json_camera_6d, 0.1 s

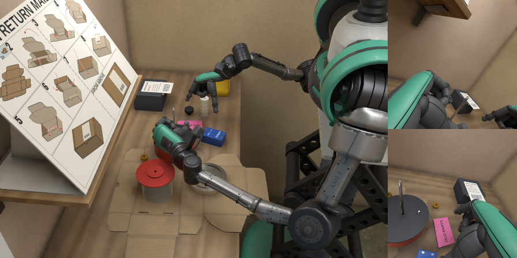R 25 -86 1250, -15 88 45, -81 -37 45, 71, tips 15 -12 123, 16 104 124, 6 43 79, -10 40 66, -21 39 60. L -66 -28 1129, 17 -46 87, 95 32 -1, 17, tips 15 -3 124, 20 -35 72, 6 -35 73, -9 -37 59, -22 -38 55. Base. Camera 839, 0 -78 -62
{"right": {"position": [0.025, -0.086, 1.250], "rotation": [-0.562, 0.297, -0.772, -0.813, -0.369, 0.450], "gripper": 0.071, "thumb": [0.015, -0.012, 0.123], "index": [0.016, 0.104, 0.124], "middle": [0.006, 0.043, 0.079], "ring": [-0.010, 0.040, 0.066], "little": [-0.021, 0.039, 0.060]}, "left": {"position": [-0.066, -0.028, 1.129], "rotation": [0.274, -0.826, -0.493, 0.947, 0.320, -0.010], "gripper": 0.017, "thumb": [0.015, -0.003, 0.124], "index": [0.020, -0.035, 0.072], "middle": [0.006, -0.035, 0.073], "ring": [-0.009, -0.037, 0.059], "little": [-0.022, -0.038, 0.055]}, "base": [0.000, 0.000, 0.000]}

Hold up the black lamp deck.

{"right": {"position": [0.025, -0.086, 1.250], "rotation": [-0.562, 0.298, -0.772, -0.813, -0.369, 0.450], "gripper": 0.069, "thumb": [0.015, -0.009, 0.124], "index": [0.015, 0.104, 0.124], "middle": [0.006, 0.043, 0.075], "ring": [-0.010, 0.040, 0.065], "little": [-0.021, 0.039, 0.060]}, "left": {"position": [-0.066, -0.028, 1.129], "rotation": [0.275, -0.825, -0.493, 0.947, 0.321, -0.010], "gripper": 0.017, "thumb": [0.015, -0.004, 0.124], "index": [0.020, -0.035, 0.072], "middle": [0.006, -0.035, 0.073], "ring": [-0.009, -0.037, 0.059], "little": [-0.022, -0.038, 0.055]}, "base": [0.000, 0.000, 0.000]}
